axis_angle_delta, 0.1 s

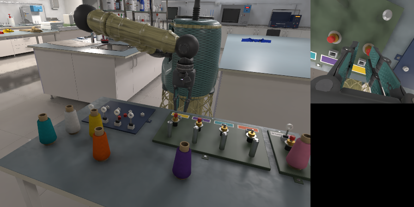R 644 -49 115, 1 0 -100, -15 -99 0, 26. Camera 1363 -63 455, -90 -12 -43, -14 99 3

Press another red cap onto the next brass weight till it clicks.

position: -1.1 -5.2 -0.7; rotation: -0.04 0.12 -0.99 4.0
